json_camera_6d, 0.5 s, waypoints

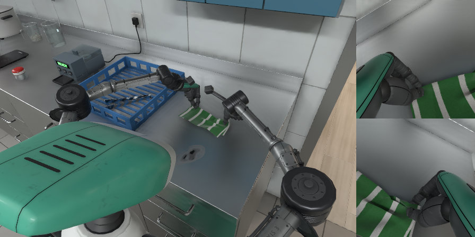R 195 9 929, -15 64 75, 58 -56 59, 0, tips 16 36 125, 17 51 126, 6 45 65, -10 42 58, -22 41 53. L 79 -59 1018, 27 81 52, -62 56 -55, 0, tips 16 -39 125, 17 -53 126, 6 -45 65, -10 -42 58, -22 -41 53. Camera 652, -7 -75 -66
{"right": {"position": [0.195, 0.009, 0.929], "rotation": [-0.801, -0.526, 0.286, 0.579, -0.561, 0.592], "gripper": 0.000, "thumb": [0.016, 0.036, 0.125], "index": [0.017, 0.051, 0.126], "middle": [0.006, 0.045, 0.065], "ring": [-0.010, 0.042, 0.058], "little": [-0.022, 0.041, 0.053]}, "left": {"position": [0.079, -0.059, 1.018], "rotation": [0.738, 0.171, -0.653, -0.619, 0.556, -0.555], "gripper": 0.000, "thumb": [0.016, -0.039, 0.125], "index": [0.017, -0.053, 0.126], "middle": [0.006, -0.045, 0.065], "ring": [-0.010, -0.042, 0.058], "little": [-0.022, -0.041, 0.053]}}

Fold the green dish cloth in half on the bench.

{"right": {"position": [0.195, 0.009, 0.929], "rotation": [-0.801, -0.526, 0.286, 0.579, -0.561, 0.591], "gripper": 0.016, "thumb": [0.015, 0.025, 0.124], "index": [0.015, 0.069, 0.125], "middle": [0.006, 0.044, 0.072], "ring": [-0.010, 0.038, 0.064], "little": [-0.022, 0.040, 0.057]}, "left": {"position": [0.079, -0.059, 1.018], "rotation": [0.738, 0.171, -0.653, -0.619, 0.556, -0.554], "gripper": 0.000, "thumb": [0.016, -0.048, 0.122], "index": [0.018, -0.045, 0.123], "middle": [0.006, -0.045, 0.065], "ring": [-0.010, -0.042, 0.058], "little": [-0.021, -0.041, 0.052]}}
